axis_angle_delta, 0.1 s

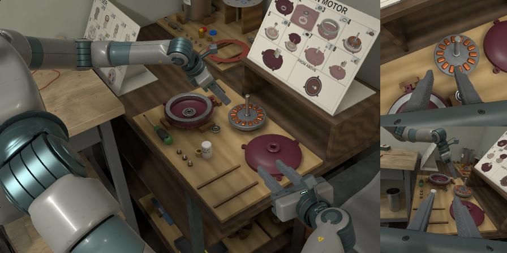R 563 -233 252, 20 95 -26, 98 -20 0, 40. L 733 206 130, 52 -13 -85, -25 -97 -1, 44. Base. Camera 50 -782 1055, 36 66 -66, 84 -54 -8

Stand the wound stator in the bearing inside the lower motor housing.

right position: 0.0 0.0 0.0
left position: 3.2 -4.5 1.9; rotation: -0.29 -0.96 -0.04 13.9; gripper: 4.1
base: 0.0 0.0 0.0
